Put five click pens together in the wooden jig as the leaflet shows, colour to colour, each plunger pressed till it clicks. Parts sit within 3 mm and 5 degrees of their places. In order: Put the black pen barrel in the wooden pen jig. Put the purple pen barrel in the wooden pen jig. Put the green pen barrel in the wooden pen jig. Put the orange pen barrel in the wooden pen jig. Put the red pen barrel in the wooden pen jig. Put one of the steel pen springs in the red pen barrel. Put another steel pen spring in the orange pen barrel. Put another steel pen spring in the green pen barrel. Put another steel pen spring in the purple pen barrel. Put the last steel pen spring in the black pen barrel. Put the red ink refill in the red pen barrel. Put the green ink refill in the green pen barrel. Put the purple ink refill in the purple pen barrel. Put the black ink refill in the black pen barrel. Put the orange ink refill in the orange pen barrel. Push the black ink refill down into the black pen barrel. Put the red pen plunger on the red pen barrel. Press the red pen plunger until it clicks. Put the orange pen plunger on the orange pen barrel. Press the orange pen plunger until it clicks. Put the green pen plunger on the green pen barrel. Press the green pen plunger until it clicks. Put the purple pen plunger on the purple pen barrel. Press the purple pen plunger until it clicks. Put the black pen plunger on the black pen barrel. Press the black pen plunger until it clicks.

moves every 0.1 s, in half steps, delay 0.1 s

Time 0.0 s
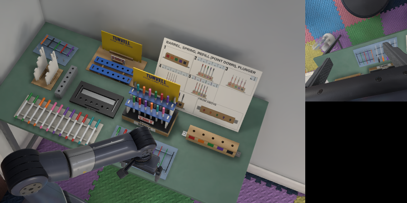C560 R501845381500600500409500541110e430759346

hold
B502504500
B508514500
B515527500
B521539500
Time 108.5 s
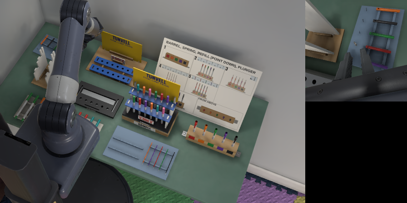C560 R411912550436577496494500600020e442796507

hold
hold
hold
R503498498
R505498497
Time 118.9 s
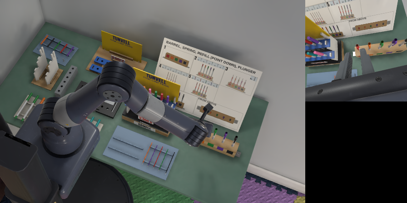C560 R548861443514577562598499479020e478760418

R391450560501466502500
R391452567501462502500
R393456571503458501500
R394460572503456501500
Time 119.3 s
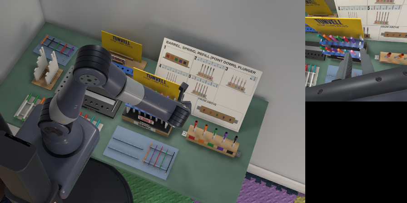C560 R524851457497577564600499506020e462752424

R407466567504460502500
R417472560502462503500
R419476559502464503500
R418480562503464501500
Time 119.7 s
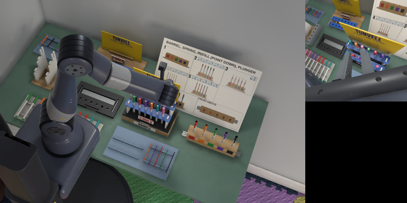C560 R506845470478576561594500534020e453748429

R409488570503460501500
R402496577504456502500
R400510581502456503500
R401522580501460502500
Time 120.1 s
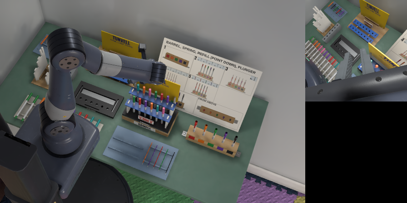C560 R485844486460575552579500561020e447747433

R405536578501464502500
R408546576501466502500
R413556572501470502500
R415566571502472499500
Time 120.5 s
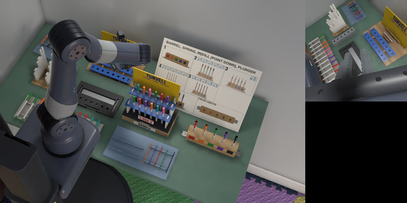C560 R465854503447575540561501579020e450749443

R421574570502476499500
R423580566500478500500
R428586563500480500500
R432588561501480497500
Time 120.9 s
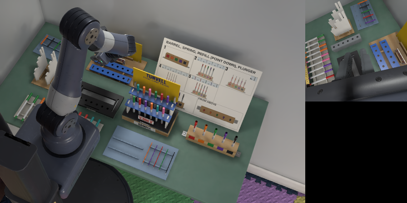C560 R448871517441575530546500589020e455757462

R435590559501482497500
R435592562501482497500
R435592562500482500500
R435590559500484500500
